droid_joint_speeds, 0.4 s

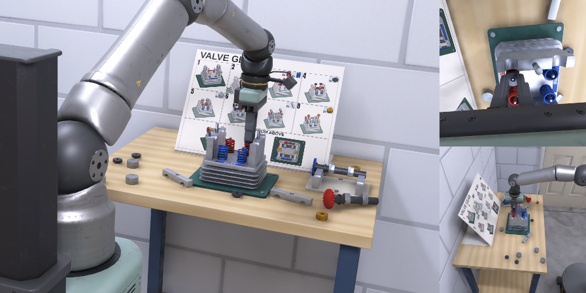R joints 9 48 -7 66 6 67 73, 675 -143 114, 0 0 -100, -100 -1 0, 13. Torso joints 518. Camera -807 -461 545, 92 24 -29, 28 -96 8

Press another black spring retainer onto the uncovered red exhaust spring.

[-0.13, -0.14, -0.01, -0.03, -0.01, 0.17, 0.13, 0.89, 0.002]
